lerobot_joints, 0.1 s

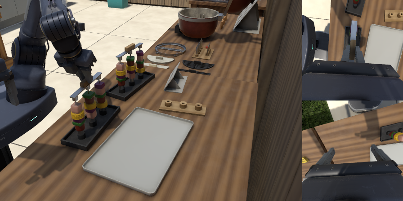R joints -10 12 7 90 -21 85 20, 421 -201 252, 0 0 -100, 0 100 0, 110. L joints -26 32 9 86 -37 94 -37, 431 114 198, -7 42 -91, 99 16 0, 16. Torso joints 458. Base. Camera 1011 -494 627, -41 74 -54, 88 48 0
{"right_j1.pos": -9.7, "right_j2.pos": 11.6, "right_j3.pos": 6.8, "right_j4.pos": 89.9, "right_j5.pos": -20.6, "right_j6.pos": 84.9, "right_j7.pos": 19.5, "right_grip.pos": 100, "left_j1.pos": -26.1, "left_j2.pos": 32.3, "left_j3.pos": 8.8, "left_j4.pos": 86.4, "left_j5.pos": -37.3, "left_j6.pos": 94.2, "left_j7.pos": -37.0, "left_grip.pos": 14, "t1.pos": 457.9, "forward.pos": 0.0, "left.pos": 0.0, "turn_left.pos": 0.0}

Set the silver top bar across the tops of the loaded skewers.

{"right_j1.pos": -9.7, "right_j2.pos": 11.6, "right_j3.pos": 6.8, "right_j4.pos": 89.8, "right_j5.pos": -20.6, "right_j6.pos": 85.0, "right_j7.pos": 19.5, "right_grip.pos": 100, "left_j1.pos": -26.1, "left_j2.pos": 32.5, "left_j3.pos": 8.8, "left_j4.pos": 86.2, "left_j5.pos": -37.3, "left_j6.pos": 94.1, "left_j7.pos": -37.0, "left_grip.pos": 28, "t1.pos": 457.7, "forward.pos": -0.2, "left.pos": 0.0, "turn_left.pos": 0.0}
